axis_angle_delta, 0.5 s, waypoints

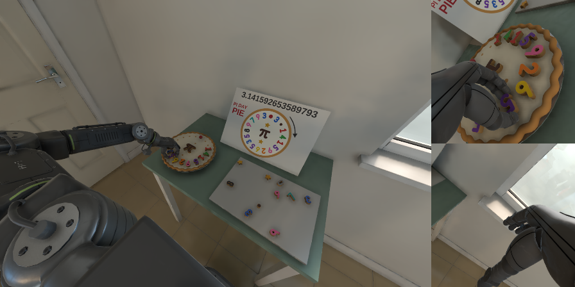R 522 -317 328, 0 0 -100, 100 0 0, 81, tips 13 -10 103, 18 89 104, 3 90 105, -11 90 102, -24 88 86. L 395 487 55, 0 0 -100, -91 42 0, 29, tips 12 -18 105, 20 -59 106, 5 -59 106, -8 -35 50, -18 -34 45. Base. Camera 120 47 587, 59 41 -69, 57 -82 0

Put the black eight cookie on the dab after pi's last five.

right position: 0.0 0.0 0.0
left position: 0.0 -0.1 2.0; gripper: 3.7; thumb: 0.0 0.4 0.0; index: 0.0 -0.4 0.0; middle: 0.0 -0.4 0.0; ring: 0.0 0.1 0.2; little: 0.0 0.1 0.2
base: 0.0 0.0 0.0
